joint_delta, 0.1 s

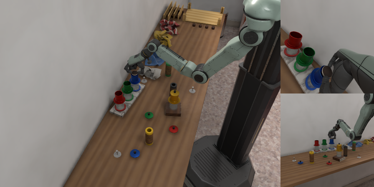R joints 61 26 87 12 -77 -19, 450 -541 1001, 1 -1 -100, 75 -66 1, 21, tips 23 29 129, 23 83 130, 8 54 78, -13 50 69. Torso joints 765. Base. Camera 1110 680 2180, -35 -62 -70, -86 52 -3

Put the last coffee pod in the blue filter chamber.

R500500500500500500497t500501500i500498499m500500500r500500500
